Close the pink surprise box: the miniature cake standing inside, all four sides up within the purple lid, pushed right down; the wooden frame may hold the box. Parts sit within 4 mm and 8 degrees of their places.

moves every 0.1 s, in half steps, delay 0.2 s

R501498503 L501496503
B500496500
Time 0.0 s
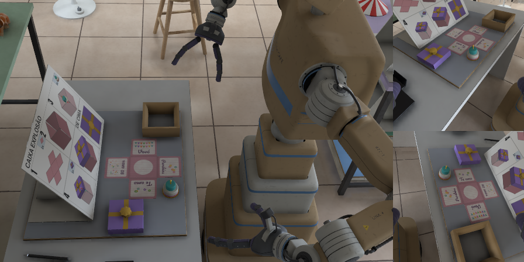C547 R510725523467568434406479526126t500426646i500574647e526671623 L534737392440548564574503567126t500575646i500426647e623691380

B499485502
B498471504
L504492511 B497459505
B496450505
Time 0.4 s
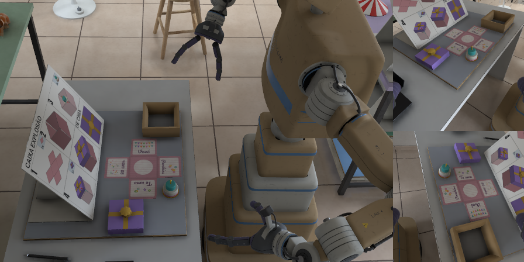C547 R510725529468568434405479525126t500426646i500574647e526671630 L535737398440548564574503567126t500575646i500426647e624691387

R503498503 B496444506
B496442507
B496444507
B496450506
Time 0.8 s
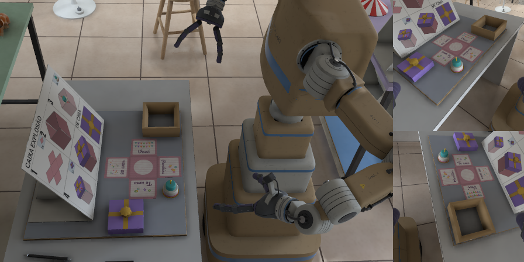C547 R512725552469568433405480523126t500426646i500574647e525671652 L538737421439548563573503569126t500575646i500426647e627691411

B497459504
B498472503
B499487501
hold
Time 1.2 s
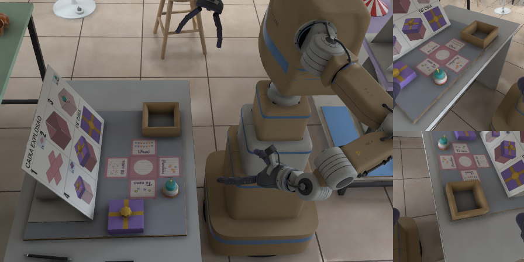C547 R512725569470567433405480522126t500426646i500574647e524671669 L541736439438548561571503570126t500575646i500426647e630691430

hold
hold
hold
hold
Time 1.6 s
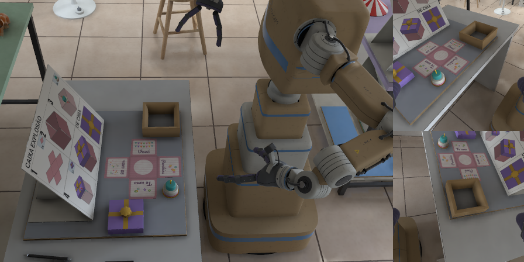C547 R512725568470568433405479522126t500426646i500574647e524671669 L541737438438548562572503570126t500575646i500426647e630691430

hold
hold
hold
hold
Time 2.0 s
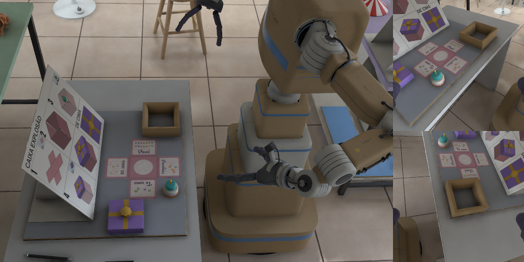C547 R512725569470568433405480522126t500426646i500574647e524671669 L541737439438548562572503570126t500575646i500426647e630691430

L497500507494510508500t500497500i500504500
L492504512488520517500t500488500i500512500
L486506516482532525500t500488500i500512500
L482508520477540531500t500489500i500511500
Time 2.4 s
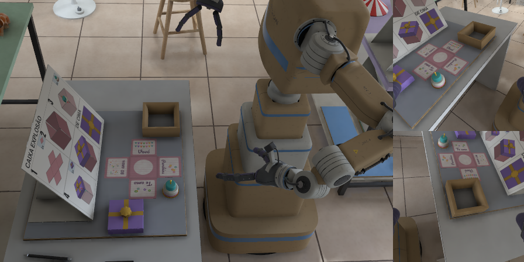C547 R512725569470568433405479522126t500426646i500574647e524671670 L540738440440547564576510564123t500571646i500431647e628690429

L479512521475544535500t500493500i500511500
L479512521475546535500t500494500i500510500
L478512523475546535500t500495500i500504500
L478510523474546537500t500494500i500504500
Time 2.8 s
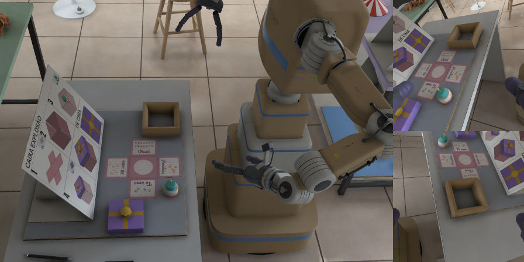C547 R512725569470568433405479522126t500426646i500574647e524671669 L535740444451545575586540532097t500558646i500445647e616686424

L480510524476546537500t500502500i500505500
L478512523477546536500t500494501i500519500
L478512523476546537500t500498500i500501500
L478512525478548538500t500491500i500509500
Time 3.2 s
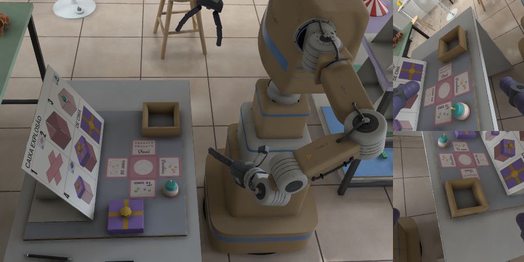C547 R512725569470568433405479522126t500426646i500574647e524671669 L530744449466547581576565494087t500555647i500452647e602684421

L478512523481546537500t500500499i500491499
L478512523481546537500
L478512525480548539500
L478512525481548537500i500496500
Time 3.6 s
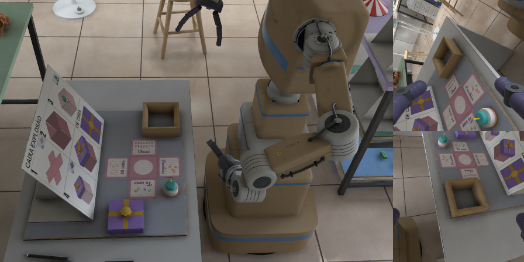C547 R512725569470568433405479522126t500426646i500574647e524671669 L526747454480552583546580461082t500551646i500452647e586686421

L478512525481548537500
L478510523481548537500e438484515
L478510523481550536500e436476519
L478510523483550536500
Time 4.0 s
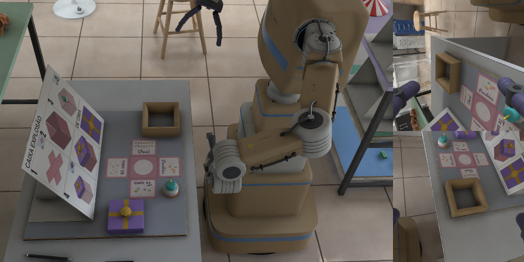C547 R512725569470568433405479522126t500426646i500574647e524671669 L521751458495560580504580440087t500552646i500448647e572685424

L479512521484550535500
L477512520484552535500
L477512520487552534500
L477510522487552534500
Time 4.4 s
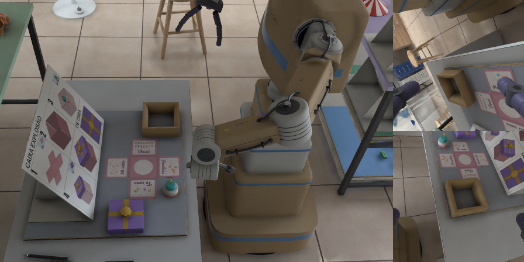C547 R512725569470568433405479522126t500426646i500574647e524671669 L516754463507569572459568439087t500552646i500448647e560681429

L479510521488552532500
L479510521488552532500
L477512520488554532500
L477512520488554530500
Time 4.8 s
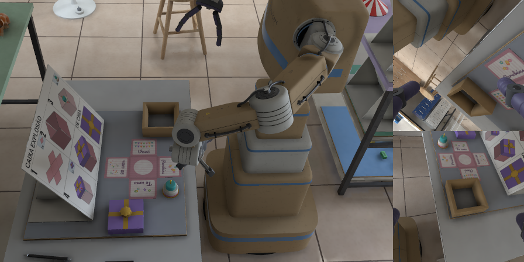C547 R512725569470568433405479522126t500426646i500574647e524671669 L511758466516578561423548458087t500552646i500448647e550678435

L477510520489554528500
L476510520489556528500
L476510518489556528500e466500540
L478512519490556526500
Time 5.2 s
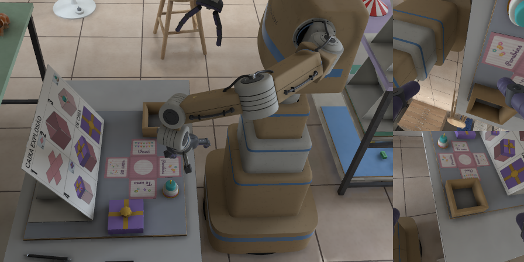C547 R512725569470568433405479522126t500426646i500574647e524671669 L505761470521586546404527493087t500552646i500448647e542674443

L478512519491556524500
L476510518491558524500e472502538
L476510520491558524500
L476512518490558522500
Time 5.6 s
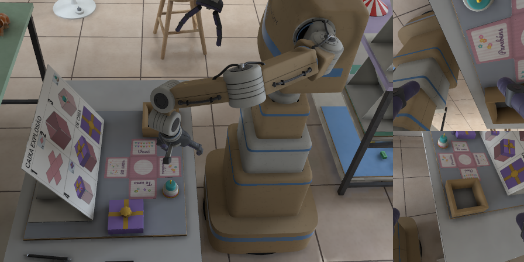C547 R512725569470568433405479522126t500426646i500574647e524671669 L499765473521593531407509535087t500552646i500448647e536674450

L476510518490558522500e477500531
L476510518492558523500e483508527
L477512516491560520500e482508529
L475514517491560520500e483504532
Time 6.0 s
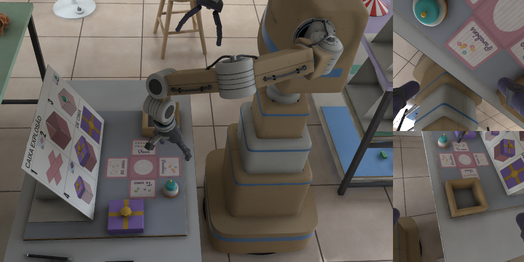C547 R512725569470568433405479522126t500426646i500574647e524670669 L493768477515597517430499572087t500552646i500448647e532674456

L475514517492558518500e485508528
L475514517492560518500e486510522
L477532516491556516500e484522526
L481552513492548514500e486540525
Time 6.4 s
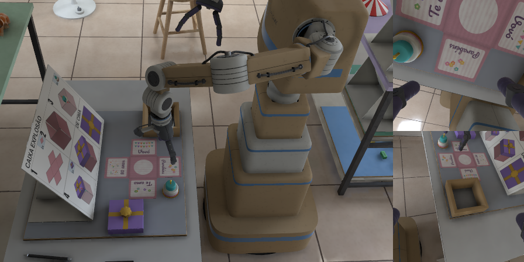C547 R512725569470568433405479522126t500426646i500574647e524671669 L487772480507600505470497595087t500552646i500448647e529676461

L488562508495530511500e490548517
L497568503499514506500
L503562499
L504548500
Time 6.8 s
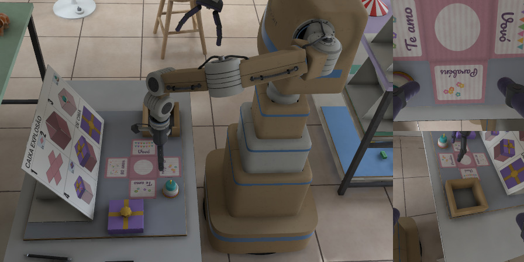C547 R512725569470568433405479522126t500426646i500574647e524671669 L483785482501600500495500600087t500552646i500448647e527685466

L504522500
L503504499
hold
hold
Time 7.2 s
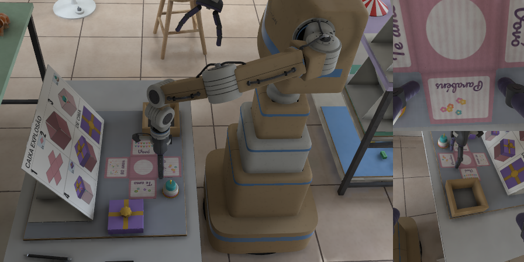C547 R512725569470568433405479522126t500426646i500574647e524671669 L483792481500600500495500600087t500552646i500448647e526689467

hold
hold
L504494502
L506492501
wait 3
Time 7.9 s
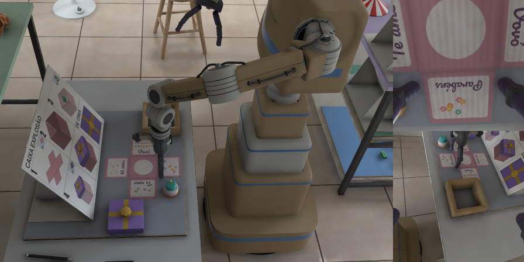C547 R512725569470568433405480522126t500426646i500574647e524671669 L484792481500600500495500600087t500552646i500448647e527689466

L501498503
L497500501
L496502500
L500504500
L502506501
